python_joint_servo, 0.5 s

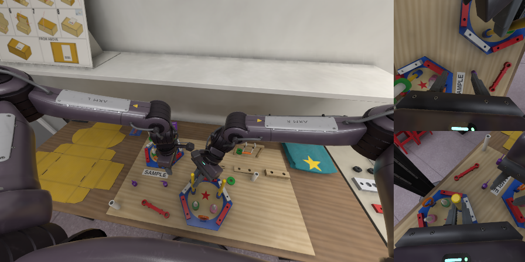R joints 97 23 -109 106 -49 29 43, 335 55 115, -41 41 -82, 70 71 0, 10. L joints 111 42 -120 121 -69 5 75, 399 166 100, 0 0 -100, -100 0 0, 58. Torso joints 691. Base. Camera 134 13 622, 68 11 -73, 16 -99 0
right.servo_j([1.693, 0.405, -1.900, 1.854, -0.860, 0.507, 0.758])
right.gripper.move(0.010)
left.servo_j([1.936, 0.736, -2.096, 2.103, -1.201, 0.093, 1.316])
left.gripper.move(0.058)
torso.move(0.691)
base.move(0.000, 0.000, 0.000)

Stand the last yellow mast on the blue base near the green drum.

right.servo_j([1.682, 0.404, -1.907, 1.849, -0.857, 0.497, 0.748])
right.gripper.move(0.000)
left.servo_j([1.937, 0.736, -2.095, 2.104, -1.202, 0.093, 1.317])
